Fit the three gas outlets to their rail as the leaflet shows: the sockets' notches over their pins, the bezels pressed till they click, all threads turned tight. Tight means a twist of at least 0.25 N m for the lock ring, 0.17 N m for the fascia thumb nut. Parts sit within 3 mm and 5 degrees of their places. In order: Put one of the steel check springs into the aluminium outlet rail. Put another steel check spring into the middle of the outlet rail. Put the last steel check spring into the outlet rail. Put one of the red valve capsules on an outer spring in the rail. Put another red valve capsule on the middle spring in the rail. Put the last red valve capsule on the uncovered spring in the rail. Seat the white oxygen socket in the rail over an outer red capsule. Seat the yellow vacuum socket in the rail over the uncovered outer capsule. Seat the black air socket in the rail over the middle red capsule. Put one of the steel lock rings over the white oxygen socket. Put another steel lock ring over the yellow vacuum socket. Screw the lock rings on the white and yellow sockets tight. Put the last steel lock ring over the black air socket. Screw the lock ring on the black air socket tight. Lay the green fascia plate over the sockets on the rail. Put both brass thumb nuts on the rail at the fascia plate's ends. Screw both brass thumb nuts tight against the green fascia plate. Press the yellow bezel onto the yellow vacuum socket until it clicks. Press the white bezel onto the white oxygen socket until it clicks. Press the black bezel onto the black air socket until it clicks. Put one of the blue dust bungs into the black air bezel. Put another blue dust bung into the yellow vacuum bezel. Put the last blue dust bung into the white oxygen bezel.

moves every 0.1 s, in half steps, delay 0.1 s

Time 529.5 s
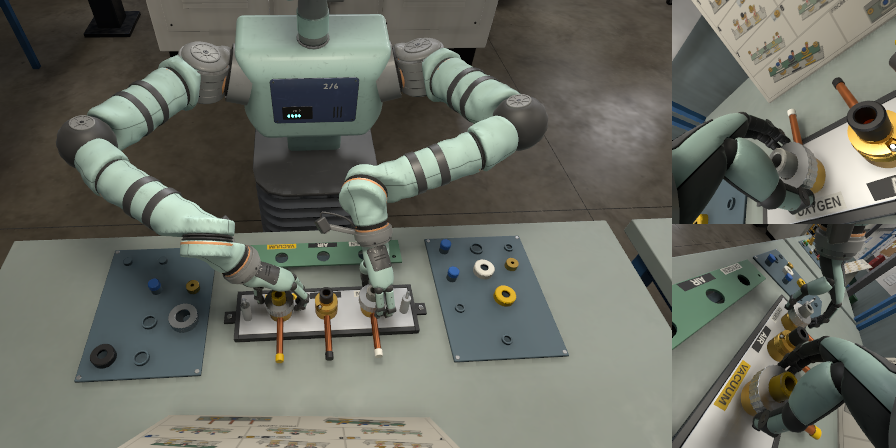C549 R479678360499600499600501502053t513506605i520572605m505572605e399625403 L522679363498600500451499587054t512494604i520428605m505428605e581616413

R503496505502396499500t500501500i500499500m500498500e588544468 L501496506501398497500t501498500i500502500m500502500e388448486
R503496505500412500500t500505500i500495500m500495500e586544476 L501496506501414497500t501494500i500505500m500505500e382428501
R501498506500436500500 L502494503501436497500e384428514
R501498506501464502500t500499500i500495500m500495500e546516491 L501490502499464498500t500499500i500505500m500505500e424458513
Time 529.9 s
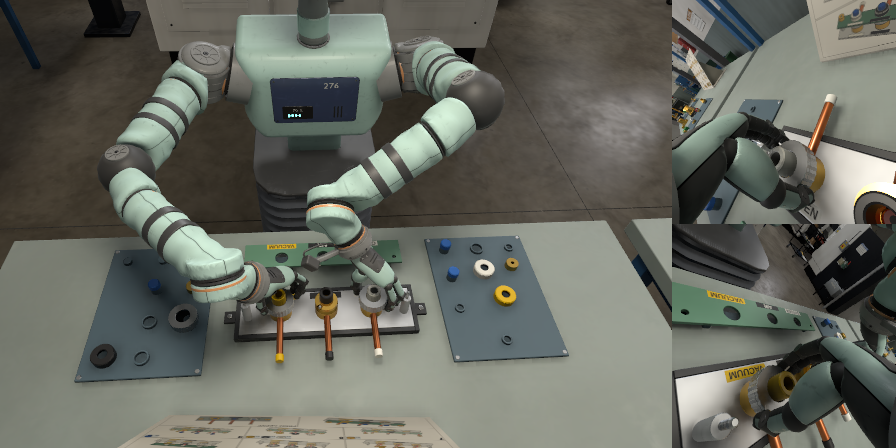C549 R479678360501600499573500569049t513508605i520569605m505569605e417635397 L522679364500600500405499532049t512492604i520431605m505431606e552599411

R503496505501490502500t500502500i500499500m500499500 L500490500499490498500t501497500i500501500m500501499
R504498502501516502500t500508499i500497499m500496499e496518505 L503492501500518500500t501491500i499504500m500504499
R502498503500540500500t500517498i500495499m500495498 L501496502500540500500t502484498i499507499m500507498
R502498503500566500500t501519498i499493499m500493498 L501496502500566500500t501481498i499507499m500508498
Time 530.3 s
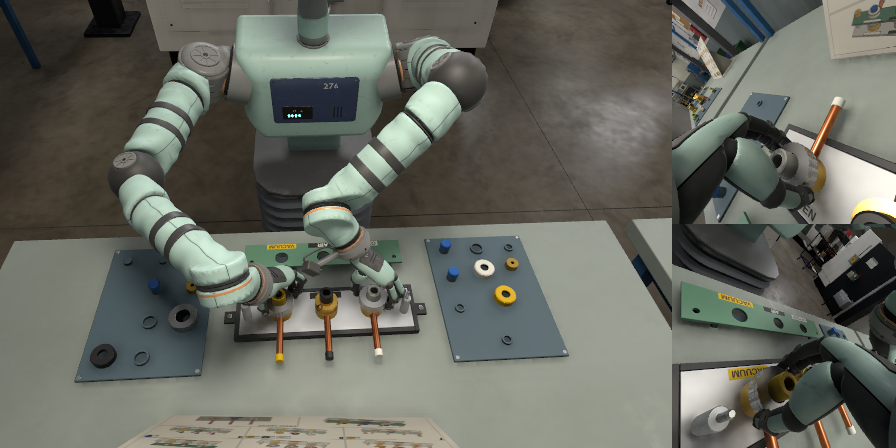C549 R480678360500600500576500565047t513508604i520568605m505567605e417638397 L522678363500600500407500536048t513492605i520432605m505432605e550597412

R501496502500590500500t501519498i499492500m500492499 L501496502500590500500i500508499
R501496502500602500500t502519498 L501498502500602500500m500509498
R501496502500602500500 L501496502500604500500t500482497
R501498502499602498500 L501496502499602503500
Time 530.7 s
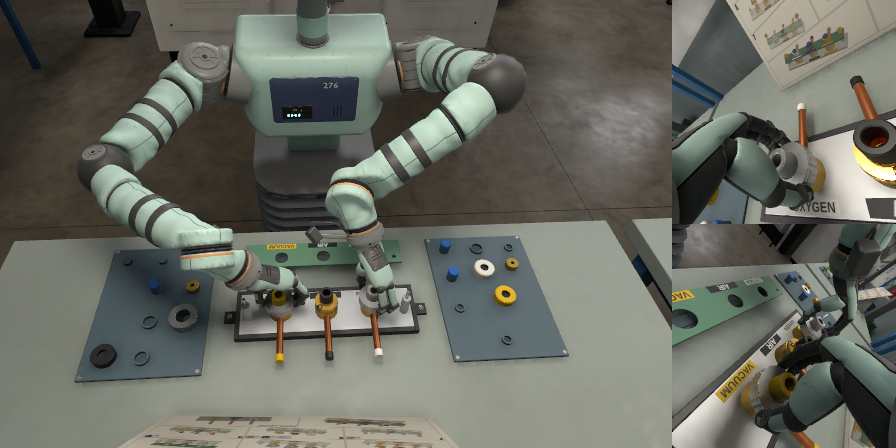C549 R479678360499600500600501504046t512509604i520567605m506567605e402639402 L521678363501600501450500587046t513491605i520433605m505432605e566598414

R501498502499604498500t503518498i499492499 L501498502499602503500
R502498503499602498500 L501498502501604502500
R502498503500602500500 L501498502501604502500
R501498502502600499500 L501498502499600503500
